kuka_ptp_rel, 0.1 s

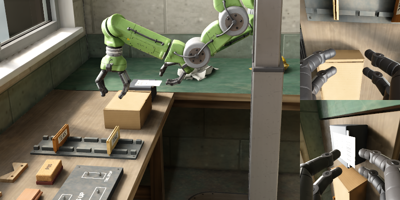R joints -42 -58 8 126 -40 -50 -95, 315 -171 106, 82 1 -58, -58 0 -82, 30, tips 18 -23 146, 18 23 147, -18 23 147, -18 -23 146. L joints 4 -26 62 80 126 142 -59, 449 222 168, 10 0 -99, 99 1 10, 50, tips 18 33 146, 18 -33 147, -18 -33 147, -18 32 146. Torso joints 759. Base. Camera -35 1810 745, 20 -92 -35, -98 -19 -5

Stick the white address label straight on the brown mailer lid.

R: PTP_REL {A1 2.35, A2 1.07, A3 -0.35, A4 -1.66, A5 -0.76, A6 2.82, A7 -1.67}
R: GRIP(29.9)
L: PTP_REL {A1 -0.10, A2 0.07, A3 -0.01, A4 -0.07, A5 -0.06, A6 0.01, A7 0.07}
L: GRIP(49.4)
